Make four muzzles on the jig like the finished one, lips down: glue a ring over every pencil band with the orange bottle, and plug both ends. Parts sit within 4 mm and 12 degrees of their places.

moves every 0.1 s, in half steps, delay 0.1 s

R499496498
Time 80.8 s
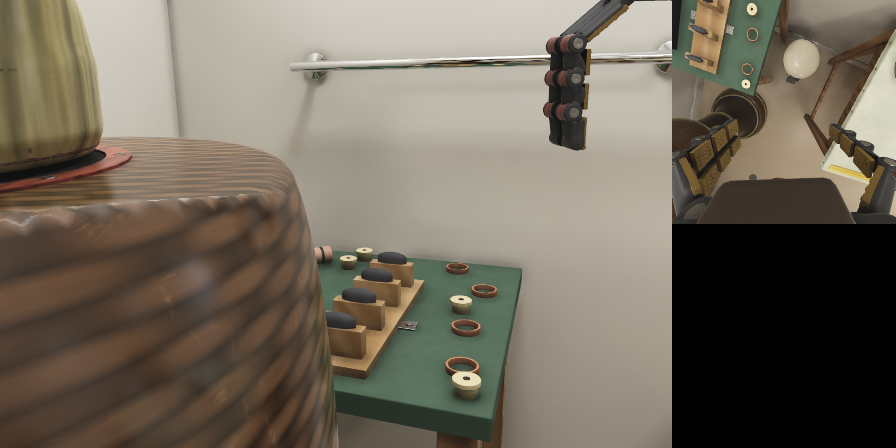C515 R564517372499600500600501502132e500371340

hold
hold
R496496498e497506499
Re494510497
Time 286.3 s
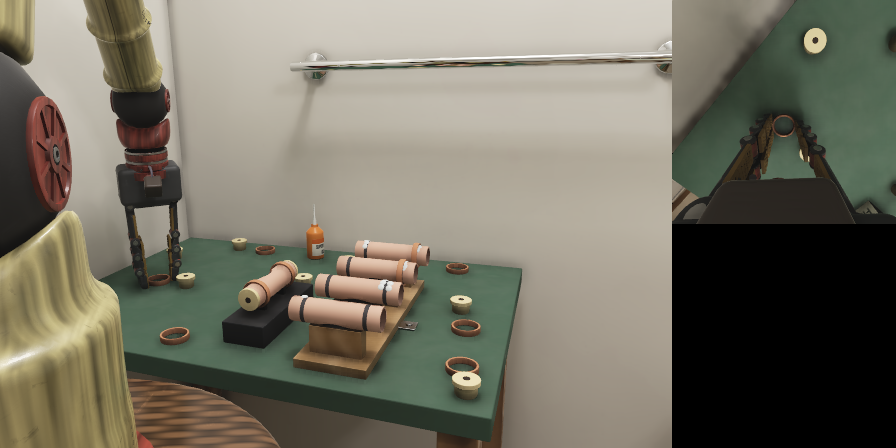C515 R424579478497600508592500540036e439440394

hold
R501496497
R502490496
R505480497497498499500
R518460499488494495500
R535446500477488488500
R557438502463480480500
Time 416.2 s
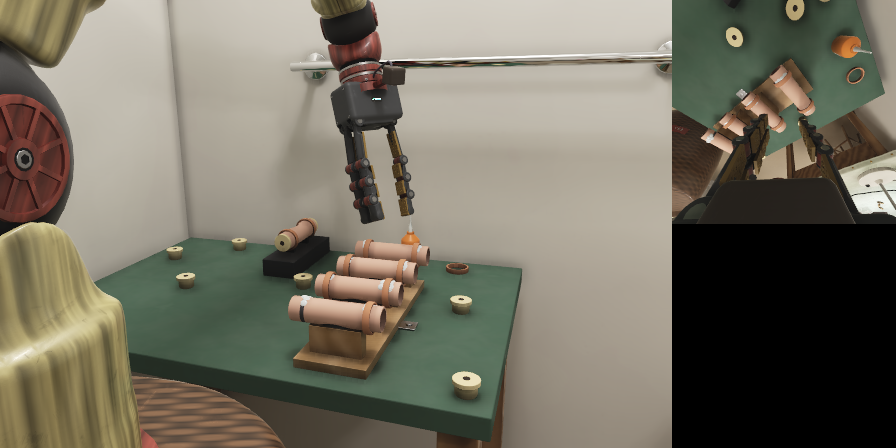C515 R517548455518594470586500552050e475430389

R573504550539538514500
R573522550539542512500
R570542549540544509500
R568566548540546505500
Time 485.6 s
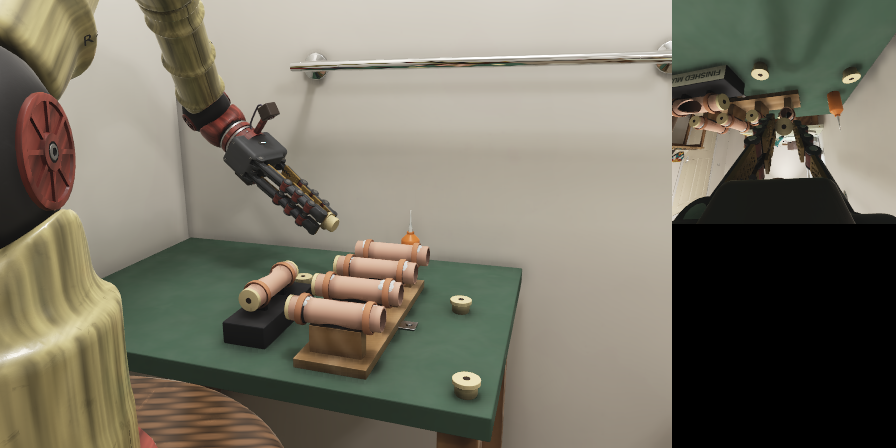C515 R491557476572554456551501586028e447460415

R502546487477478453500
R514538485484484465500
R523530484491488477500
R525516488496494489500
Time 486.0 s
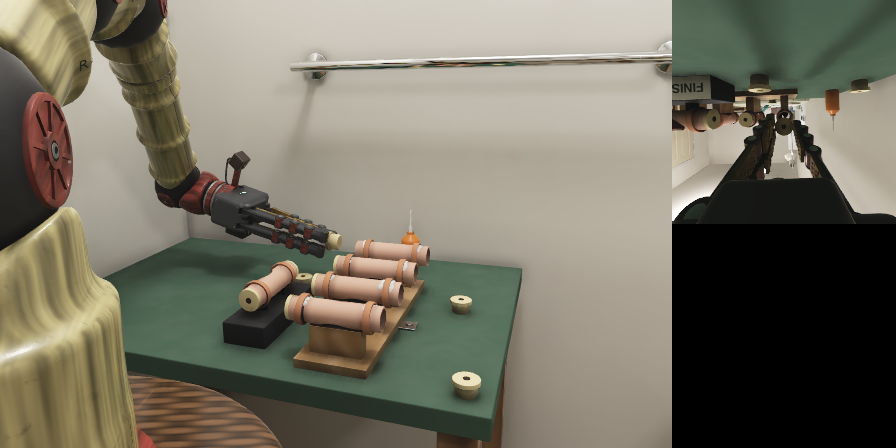C515 R492566474589524462539500592028e439478421

R521508488498498497500
R512500493
hold
hold
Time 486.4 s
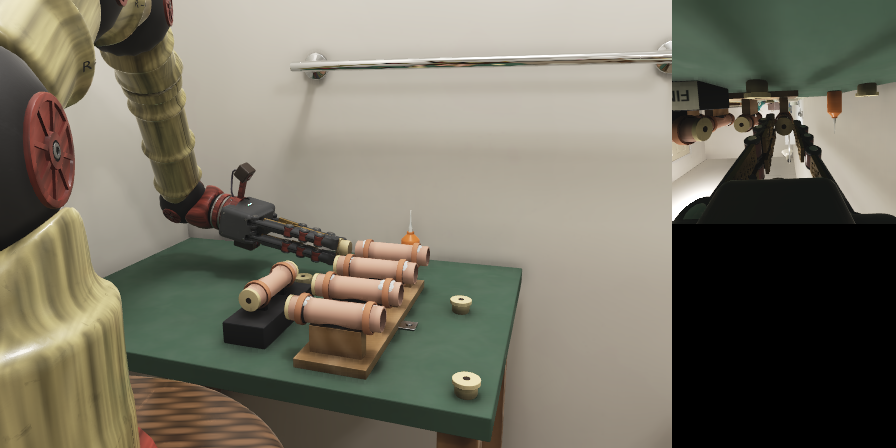C515 R496568472591521463537500593028e440480421

hold
R502498499
hold
R504498500
hold
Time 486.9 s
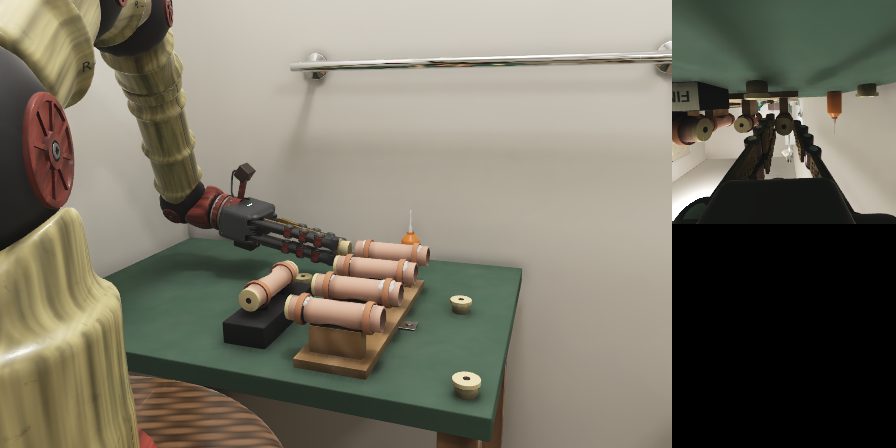C515 R496568472591521463537501593028e440480421

hold
hold
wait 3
R504496495502498503500
R505496493504498507500
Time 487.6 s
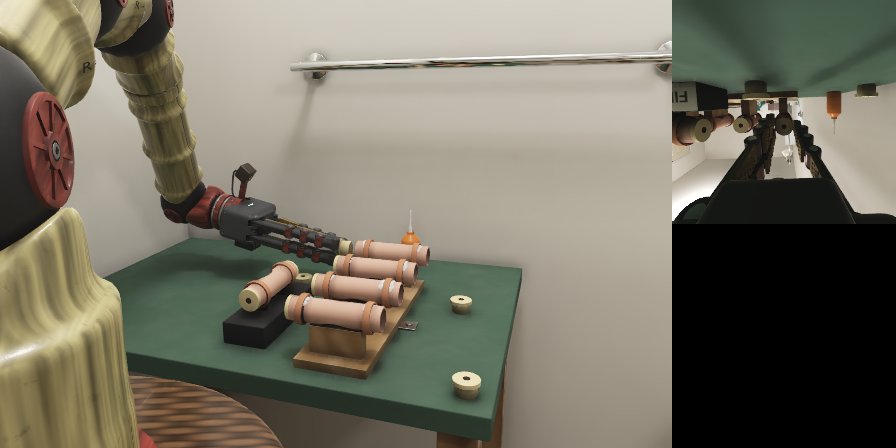C515 R496568472591521463537501593028e441480421

R508494490
R511496491
R515498494
R513498495
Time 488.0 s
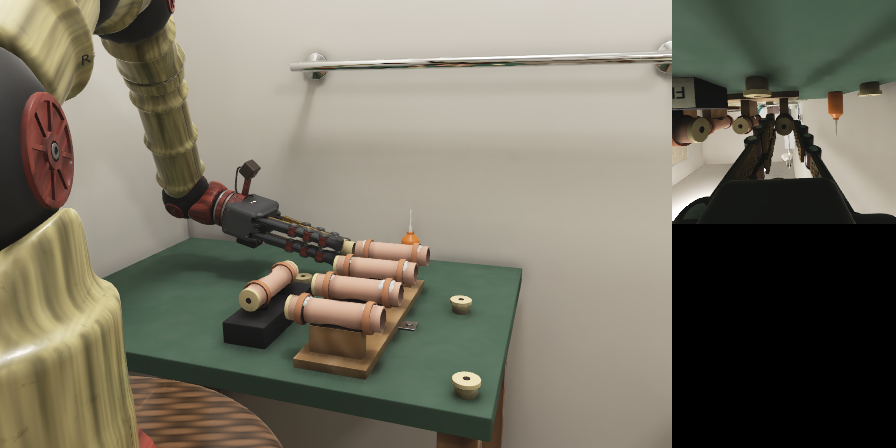C515 R497568471590524465537500593028e442477420

R510498494
R509496495
hold
hold
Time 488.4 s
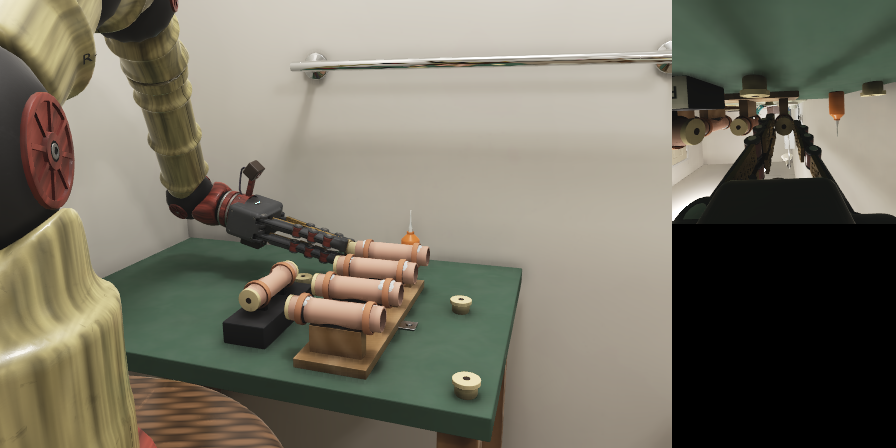C515 R499568470590524465537500593028e443476420

R512496493
R520496491
R528498488
R533500485
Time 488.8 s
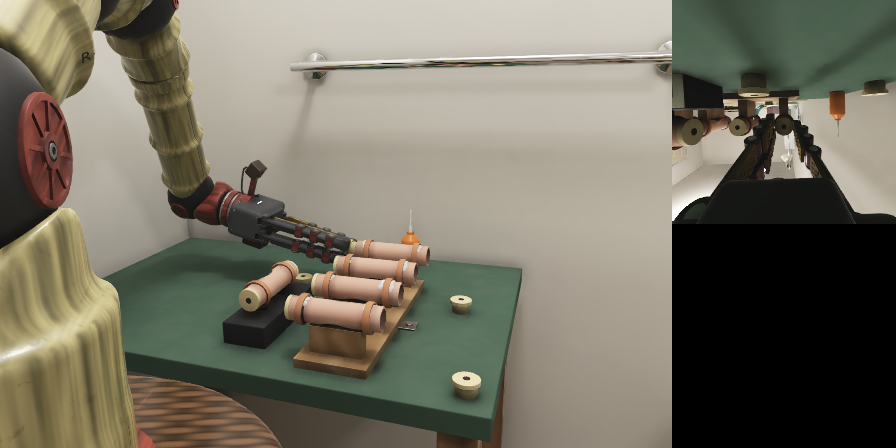C515 R500568470590525465536500593028e443476420

R538500482
R538500482
R535500484
hold
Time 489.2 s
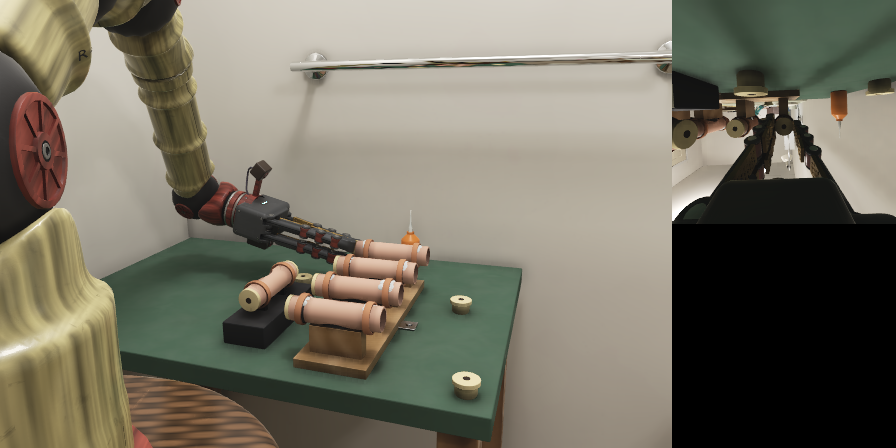C515 R502568469590525465536500593028e445475419

hold
R518500492
R505498497497500499516
R502498496
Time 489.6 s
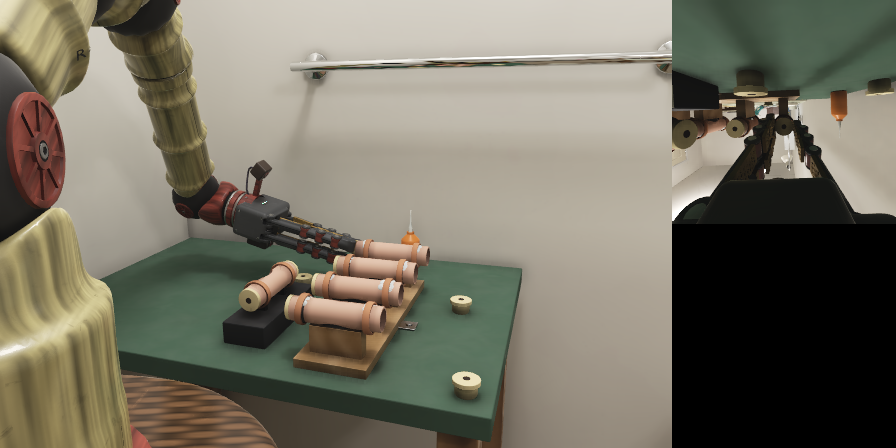C515 R502568469590525465536500593028e445475419

hold
R507498496
hold
hold
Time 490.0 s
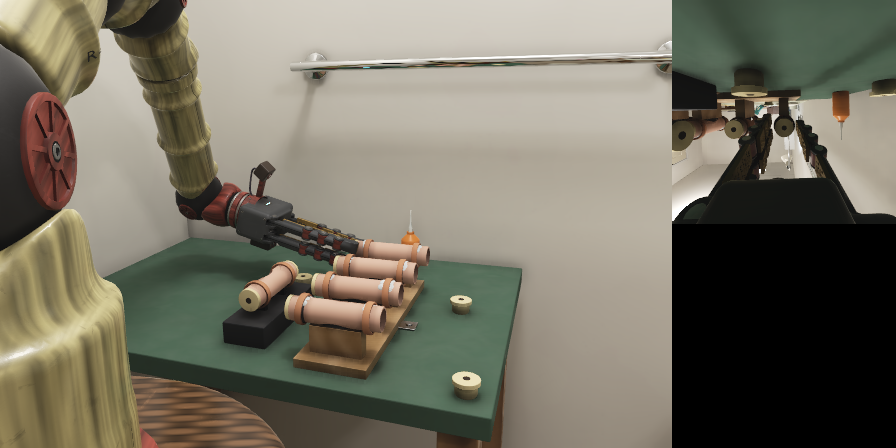C515 R503568469590525464537501593042e445476420

R497496499
R494492501
R488484503501502502500
R481468507504504507500
